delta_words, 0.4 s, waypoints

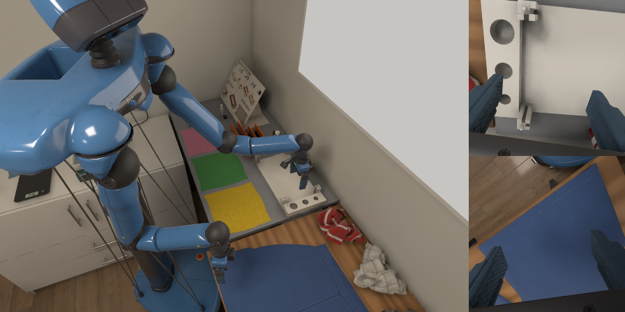R -80 1001 458, 0 100 0, 7 0 100, 94. L 253 1006 869, 0 100 0, -26 0 97, 94. Base. Camera 1133, -3 70 71, 100 4 0

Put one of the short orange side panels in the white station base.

R right 0 L left 36 away 53 ccw 24 B500500500
